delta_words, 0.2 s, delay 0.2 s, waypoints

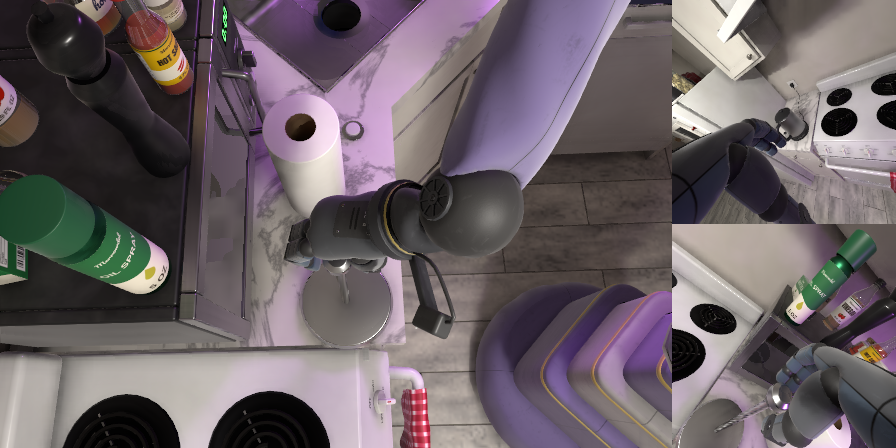R -23 515 126, 0 100 1, -98 0 21, 40, tips 17 12 106, 26 68 107, 7 68 107. L 304 289 -259, 0 100 0, 69 0 72, 83, tips 17 11 104, 26 -92 107, 7 -92 107. Camera 800, -5 95 30, 100 5 0

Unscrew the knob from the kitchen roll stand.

R up 2 away 2 cw 47t500500500m500501500 L right 0 tipaway 0
